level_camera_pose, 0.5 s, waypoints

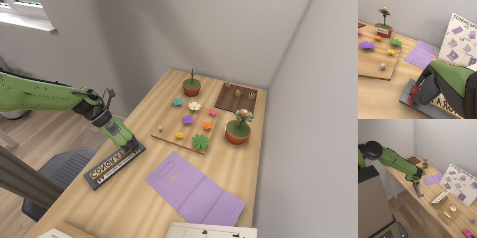R -176 530 358, 14 98 15, 74 0 -68, 11, tips 15 28 124, 15 65 125, 7 43 70, -10 41 62. Base. Camera 565, 0 74 67, 100 1 0
R456632339514598515574500432011t500500500i500500500m500500500r500500500 B500500500

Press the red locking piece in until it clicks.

R456631339514598515574500432012i500502500r500500501
